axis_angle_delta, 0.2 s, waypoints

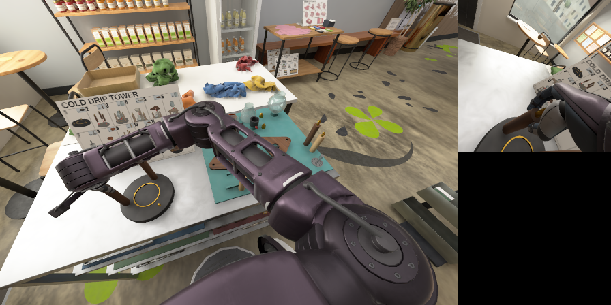R 469 204 957, 0 0 -100, 87 49 0, 15, tips 4 25 103, 21 51 104, 9 55 105, -8 35 47, -18 35 43. Base. Head -28 52. Camera 119 -35 1393, 55 -29 -78, -46 -89 0

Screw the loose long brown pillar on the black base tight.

position: 0.0 0.0 0.0; rotation: -0.37 0.21 -0.90 0.3; gripper: 1.8; thumb: 0.0 -0.3 0.0; index: 0.0 0.2 0.0; middle: 0.1 0.2 0.0; ring: 0.0 0.0 0.1; little: 0.0 0.0 0.1
base: 0.0 0.0 0.0
